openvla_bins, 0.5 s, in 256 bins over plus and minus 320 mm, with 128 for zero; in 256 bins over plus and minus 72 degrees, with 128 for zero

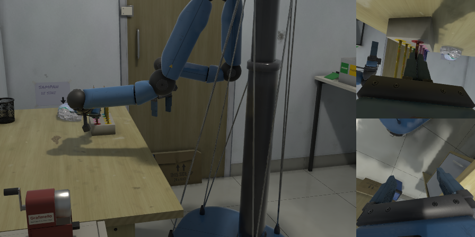R -79 -34 1996, -2 96 29, -60 22 -77, 94. L -345 -16 1748, 11 24 96, -99 -6 13, 6. Base. Camera 576, 1 -96 -28

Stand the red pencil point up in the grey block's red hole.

128 128 128 128 128 128 255 128 128 128 128 128 128 60 128 128 128
